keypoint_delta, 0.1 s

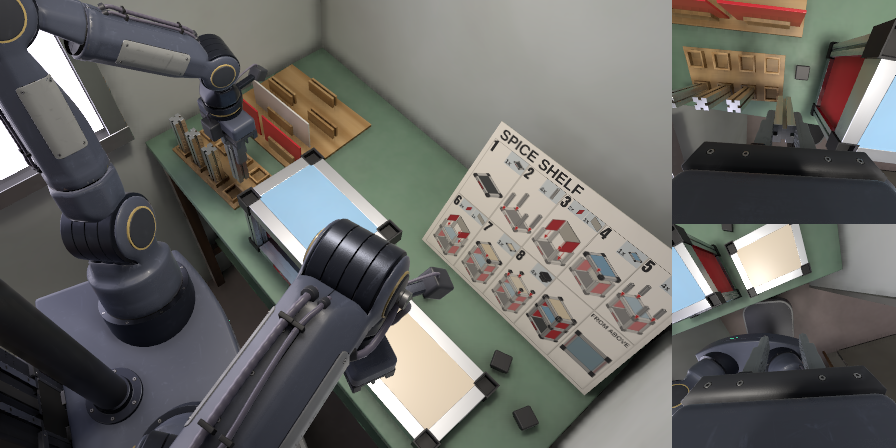R 15 601 194, 0 100 0, 41 0 -91, 42. L -196 792 666, 0 100 1, 69 0 -72, 25. Base. Camera 1746, 0 85 53, 100 0 0

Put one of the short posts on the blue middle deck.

R500500500 L527456486482501515516501479 B500500500
